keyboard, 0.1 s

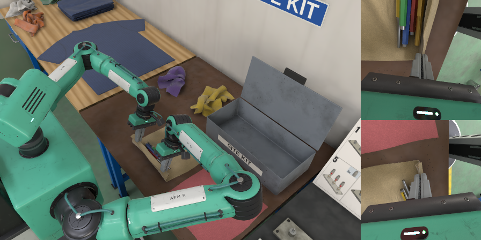R -81 961 682, -29 93 -22, -74 -37 -57, 2. L -196 961 835, -27 94 -22, -74 -35 -58, 2. Base. Camera 1012, -1 71 70, 100 2 0

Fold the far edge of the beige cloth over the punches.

R> d4 f1 w3 k2 j2 x2 L> d5 w3 k2 j2 x2
